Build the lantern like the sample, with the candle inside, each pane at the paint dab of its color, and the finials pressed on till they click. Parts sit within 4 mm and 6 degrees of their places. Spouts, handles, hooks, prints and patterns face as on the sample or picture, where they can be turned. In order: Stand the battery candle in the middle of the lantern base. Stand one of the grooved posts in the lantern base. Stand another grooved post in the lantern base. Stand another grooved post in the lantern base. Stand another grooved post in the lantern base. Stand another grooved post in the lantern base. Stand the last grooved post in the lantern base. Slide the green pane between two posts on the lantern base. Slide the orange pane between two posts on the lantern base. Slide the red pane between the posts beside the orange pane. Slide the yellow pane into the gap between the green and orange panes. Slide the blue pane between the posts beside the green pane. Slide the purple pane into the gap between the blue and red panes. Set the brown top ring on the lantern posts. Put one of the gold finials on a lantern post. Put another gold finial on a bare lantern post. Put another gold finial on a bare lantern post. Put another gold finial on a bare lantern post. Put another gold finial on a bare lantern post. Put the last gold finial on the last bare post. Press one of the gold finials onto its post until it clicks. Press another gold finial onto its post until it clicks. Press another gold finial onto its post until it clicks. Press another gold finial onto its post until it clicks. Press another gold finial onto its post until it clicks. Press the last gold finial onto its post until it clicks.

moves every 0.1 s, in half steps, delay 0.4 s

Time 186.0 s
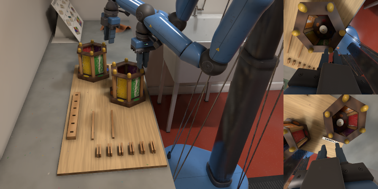C535 R462632550490599501439493579030e545601541 L504637492500600500588500547003e567602445

L503502499498500499500
R503500499500502500500
L502500501
hold
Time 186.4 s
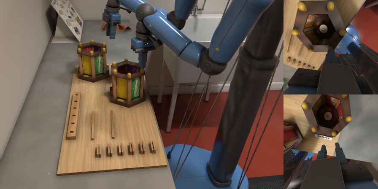C535 R463632560490599502446493584030e545601543 L505637492500600501588500547000e567602445

L503506499
L503516499
L503522499
L503524499
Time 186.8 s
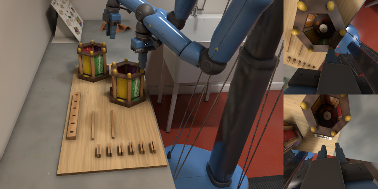C535 R463632560490599502447493584030e545601543 L504637492500600500588500547000e567602445

L504524498
hold
hold
hold
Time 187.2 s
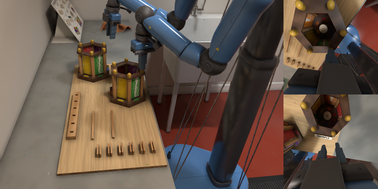C535 R463632560490599502447493584030e545601543 L504639492500600500588500547000e567602445

L504508498
L506496499
L502486508502500501500
L499478521
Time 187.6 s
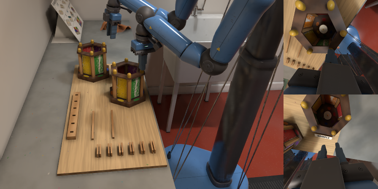C535 R463632560490599502447493584030e545601543 L504639492499600500588500547000e567602445

L498484544
L495494563
L492502567
L493506558498500499500
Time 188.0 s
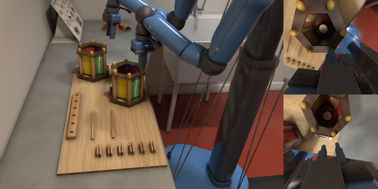C535 R463632560490599502447493584030e545601543 L504638493500600501588500547000e566602446

L497514534
L500524514
L502526504
L506522499
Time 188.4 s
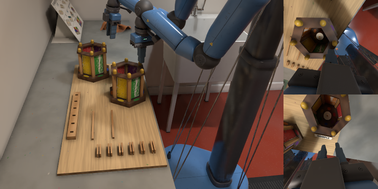C535 R463632560490599502447493584030e545601543 L503636506500600500588500547000e561599454

L505522496
hold
hold
hold
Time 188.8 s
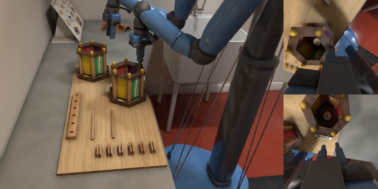C535 R463632560490599502447493584030e545601543 L502639510499600500588500547000e560598455

L505508496
L504496498
L494486501
L483478508
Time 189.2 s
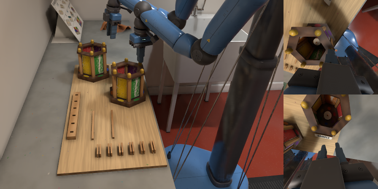C535 R463632560490599502447493584030e545601543 L502639510499600500588500547000e560598455

L463484516
L444494523
R502502501 L441502524
L448506521
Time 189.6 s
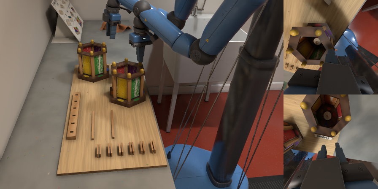C535 R463632560490599502447493584030e545601543 L501637510500600500588500547000e559597457

L468514513
L488522504
L500524500
L504522501
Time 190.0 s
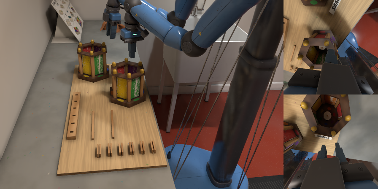C535 R463632560490599502447493584030e545601543 L489636515500600500588500547000e549591463

L507522497
hold
hold
hold
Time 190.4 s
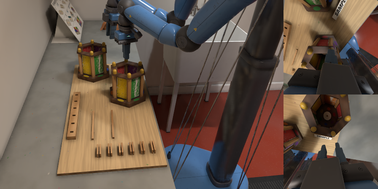C535 R463632560490599502447493584030e545601543 L485639516500600500588500547000e548590464

L505508496
L505496496
L497486493
L487478487
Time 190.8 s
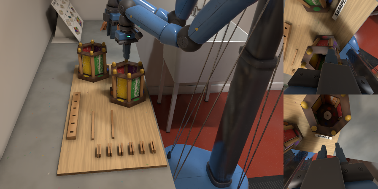C535 R463632560490599502447493584030e545601543 L486639516499600501588501547000e548590464

L470484473
L454494461
L451502458
L458504465
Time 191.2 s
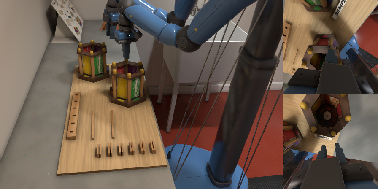C535 R463632560490599502447493584030e545601543 L485637515500600500588500547000e547590464

L474514478
L492524490
L502526497
L504522498
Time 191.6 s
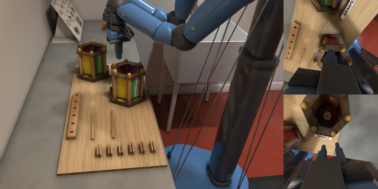C535 R463632560490599502447493584030e545601543 L475636507500600500588500547000e541587461

L507524497
hold
hold
hold
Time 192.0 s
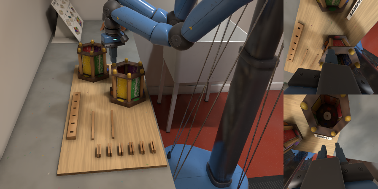C535 R463632560490599502447493584030e545601543 L472639505499600500588500547000e540587461

L506508499
L507496497
L505486489
L506478480
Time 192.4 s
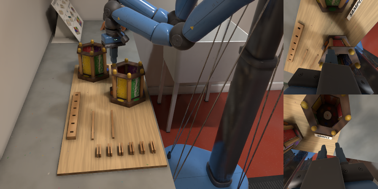C535 R463632560490599502447493584030e545601543 L472639506499600500588501547000e540587461

L511484457
L514494438
L512502434
L510506444
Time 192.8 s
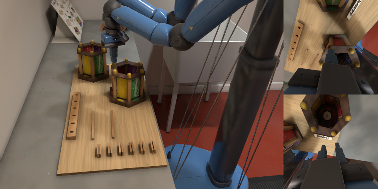C535 R463632560490599502447493584030e545601543 L472637504500600500588500547000e541588460

L507516464
L505524484
L505526496
L504522501
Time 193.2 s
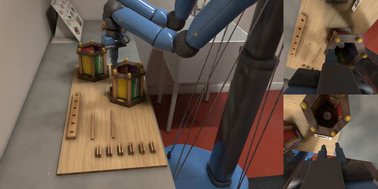C535 R463632560490599502447493584030e545601543 L474636491500600500588500547000e545593452

L506524499
hold
hold
hold
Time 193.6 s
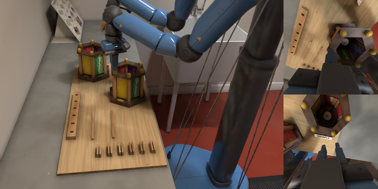C535 R463632560490599502447493584030e545601543 L474639488499600500588500547000e546594451

L506510499
L508496498
L512486496
L522478493
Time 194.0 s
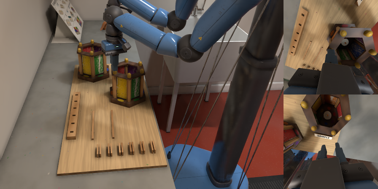C535 R463632560490599502447493584030e545601543 L474639488499600500588501547000e546594451

L543484485
L563494477
L566502476
L555506481
